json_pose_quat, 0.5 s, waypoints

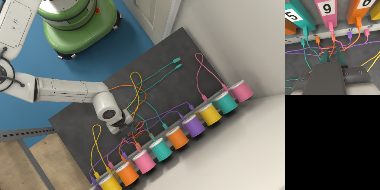R 893 -120 101, 54 1 -84, 3 -100 0, 26. Base. Camera 877 -49 1124, -8 6 -100, 58 81 0
{"arm": {"position": [0.893, -0.120, 0.101], "rotation": [0.003, -0.960, -0.015, -0.281], "gripper": 0.026}, "base": [0.000, 0.000, 0.000]}

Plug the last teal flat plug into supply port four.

{"arm": {"position": [0.829, -0.037, 0.101], "rotation": [0.050, -0.942, -0.172, -0.285]}}
